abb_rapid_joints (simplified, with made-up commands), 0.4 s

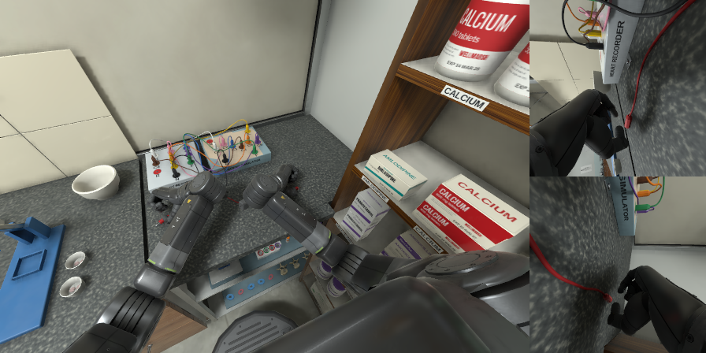R joints 18 14 -30 104 -40 -103 14, 445 -298 24, -15 -73 -67, 96 -26 7, 9, tips 18 29 107, 17 65 108, 7 43 74, -10 40 66, -22 39 59. L joints 35 -4 -43 76 -42 -112 28, 488 149 25, -22 71 -67, -93 -35 -7, 9, tips 18 -30 106, 18 -64 108, 7 -44 74, -10 -40 66, -21 -39 60. Torso joints 381. Base. Camera 66 -30 572, 62 -25 -74, -37 -93 0
T_ROB_R: MoveAbsJ [18.3,14.4,-29.8,103.9,-40.3,-102.6,13.7], v10, fine, tool0;
T_ROB_R: g_MoveTo 9.5;
T_ROB_R: Set_thumb [17.7,29.5,106.6];
T_ROB_R: Set_index [17.5,64.7,107.8];
T_ROB_R: Set_middle [6.6,43.2,74.4];
T_ROB_R: Set_ring [-9.8,40.2,66.0];
T_ROB_R: Set_little [-21.7,38.7,59.2];
T_ROB_L: MoveAbsJ [35.1,-4.0,-43.0,76.1,-42.3,-112.3,27.5], v10, fine, tool0;
T_ROB_L: g_MoveTo 9.2;
T_ROB_L: Set_thumb [17.5,-29.6,106.2];
T_ROB_L: Set_index [17.6,-63.8,108.0];
T_ROB_L: Set_middle [6.6,-43.8,74.0];
T_ROB_L: Set_ring [-10.1,-40.2,65.8];
T_ROB_L: Set_little [-21.2,-38.8,59.8];
Set_torso [380.7];
Set_base [0.0,0.0,0.0];

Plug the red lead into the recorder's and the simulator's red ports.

T_ROB_R: MoveAbsJ [16.9,14.2,-30.1,101.0,-40.8,-100.3,16.9], v60, fine, tool0;
T_ROB_R: g_MoveTo 3.3;
T_ROB_R: Set_thumb [17.7,33.5,106.6];
T_ROB_R: Set_index [18.6,58.6,107.8];
T_ROB_R: Set_middle [6.6,43.2,74.6];
T_ROB_R: Set_ring [-9.9,40.2,65.6];
T_ROB_R: Set_little [-21.2,38.8,59.0];
T_ROB_L: MoveAbsJ [36.2,-2.4,-47.1,72.5,-37.5,-112.2,33.7], v60, fine, tool0;
T_ROB_L: g_MoveTo 1.4;
T_ROB_L: Set_thumb [17.5,-34.6,106.2];
T_ROB_L: Set_index [18.8,-57.4,108.1];
T_ROB_L: Set_middle [5.7,-43.9,73.7];
T_ROB_L: Set_ring [-10.1,-40.3,65.5];
T_ROB_L: Set_little [-20.9,-38.7,59.8];
